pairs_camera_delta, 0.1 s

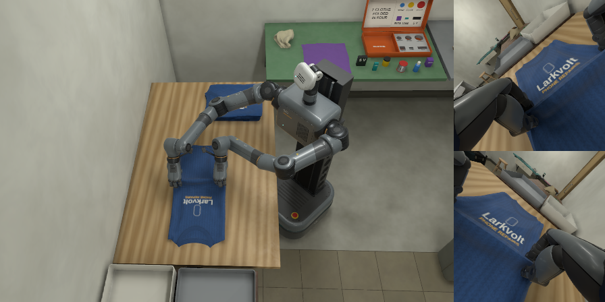R -248 170 1976, 4 59 80, -2 80 -59, 4, tips 16 31 124, 24 51 125, 6 51 125, -13 49 122. L -41 165 1967, 5 59 81, 3 -81 59, 5, tips 17 -29 124, 24 -51 125, 6 -51 125, -13 -49 122. Base. Camera 1758, -5 -58 -81

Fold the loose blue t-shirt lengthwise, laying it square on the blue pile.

R: position x=-1 y=-10 z=-14 grip=-4 thumb thumb_x=+4 thumb_y=+32 thumb_z=-13 index index_x=-2 index_y=-20 index_z=-9 middle middle_x=+0 middle_y=-10 middle_z=-5 ring ring_x=+0 ring_y=-2 ring_z=+0 | L: position x=+0 y=-9 z=-14 rotation rx=-0.1 ry=+0.0 rz=+0.0 grip=-5 thumb thumb_x=+4 thumb_y=-31 thumb_z=-12 index index_x=-1 index_y=+20 index_z=-10 middle middle_x=+0 middle_y=+8 middle_z=-5 ring ring_x=+0 ring_y=+1 ring_z=-1 | base forward=+0 left=+0 turn_left=+0.0
